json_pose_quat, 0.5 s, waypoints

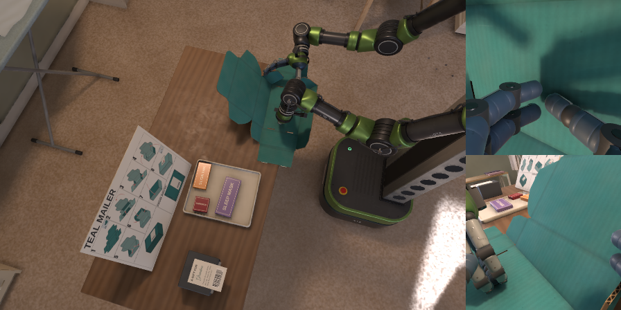R 644 -29 95, 47 86 -17, 87 -49 -7, 119, tips 0 -68 146, 12 67 146, -12 67 147. L 597 70 23, 8 -51 -86, 3 86 -51, 2, tips 0 10 145, 12 -10 147, -12 -9 147. Base. Camera 602 767 1197, 11 -36 -93, -96 -27 -1
{"right": {"position": [0.644, -0.029, 0.095], "rotation": [0.348, -0.673, -0.365, -0.541], "gripper": 0.119, "thumb": [0.000, -0.068, 0.146], "index": [0.012, 0.067, 0.146], "middle": [-0.012, 0.067, 0.147]}, "left": {"position": [0.597, 0.070, 0.023], "rotation": [0.041, 0.003, 0.964, -0.262], "gripper": 0.002, "thumb": [0.000, 0.010, 0.145], "index": [0.012, -0.010, 0.147], "middle": [-0.012, -0.009, 0.147]}, "base": [0.000, 0.000, 0.000]}

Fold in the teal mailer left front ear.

{"right": {"position": [0.601, -0.035, 0.098], "rotation": [0.386, -0.621, -0.370, -0.573]}, "left": {"position": [0.593, 0.072, 0.014], "rotation": [0.037, 0.002, 0.965, -0.260], "gripper": 0.027, "thumb": [0.000, 0.035, 0.150]}}
